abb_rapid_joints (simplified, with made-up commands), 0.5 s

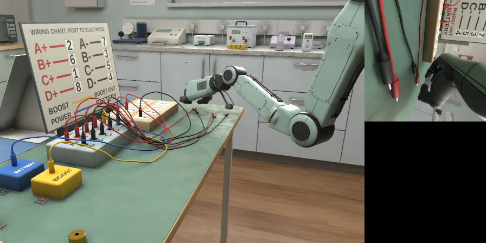R joints 36 9 105 13 -51 -79, 612 -373 752, 32 -76 -57, 93 37 3, 9, tips 22 37 129, 24 77 131, 8 52 89, -13 48 80. Torso joints 463. Base. Camera 236 881 1084, 31 -90 -30, -94 -33 1
MoveAbsJ [36.2,9.4,104.9,12.7,-50.9,-78.8], v10, fine, tool0;
g_MoveTo 8.8;
Set_thumb [22.2,36.5,128.9];
Set_index [23.6,76.7,130.6];
Set_middle [8.3,52.3,89.3];
Set_ring [-13.3,48.1,79.7];
Set_torso [462.6];
Set_base [0.0,0.0,0.0];

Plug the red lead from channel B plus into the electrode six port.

MoveAbsJ [35.2,8.9,104.1,9.8,-48.6,-76.4], v30, fine, tool0;
Set_thumb [22.2,36.4,129.0];
Set_index [23.0,76.4,131.2];
Set_middle [8.3,52.3,89.4];
Set_ring [-13.3,48.1,79.8];
